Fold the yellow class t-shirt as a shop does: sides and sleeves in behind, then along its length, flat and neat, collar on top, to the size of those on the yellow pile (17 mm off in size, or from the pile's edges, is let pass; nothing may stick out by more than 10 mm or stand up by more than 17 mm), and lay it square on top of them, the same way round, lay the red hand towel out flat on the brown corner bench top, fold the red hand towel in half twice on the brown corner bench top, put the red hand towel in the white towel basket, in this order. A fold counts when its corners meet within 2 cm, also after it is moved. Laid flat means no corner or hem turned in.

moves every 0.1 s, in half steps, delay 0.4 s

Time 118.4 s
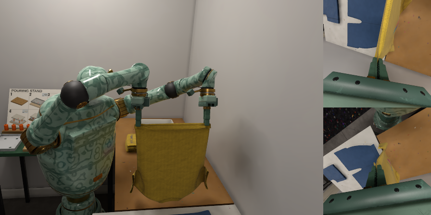C519 R486611501503599486506514599004e435565455 L561610516506594467483534592004e523592586

R503498472500502500500 L503500472496500500500
R506498465500504500500 L504500464496500500500
R506498461 L506500461494500499500
R505498462500504500500 L505500462
R503500470 L503498470496500498500
R501500480 L503498481496500498500
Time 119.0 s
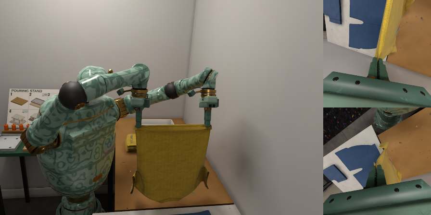C519 R487611496502599486508513599004e434566452 L562610511506593465483536592004e523592582

R498502495 L501502494
R497506505 L497508505
R498514513500498500500 L497514514502498501500
R497520519500494500500 L496518518504500500500
R494524521500494500500 L496522521504500500500
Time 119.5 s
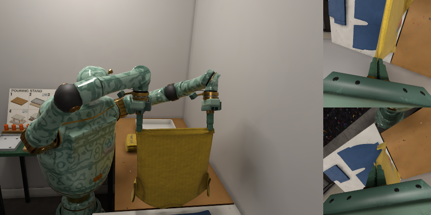C519 R488612489502599487509513599004e433566449 L564610504507592462483539591004e523593576

R493526523502494501500 L497524525504500500500
R493526528 L495524529
R494524530502496501500 L494524530504500502500
R493522532502494501500 L492520534504500502500
R491518536502494501500 L493518537504500500500
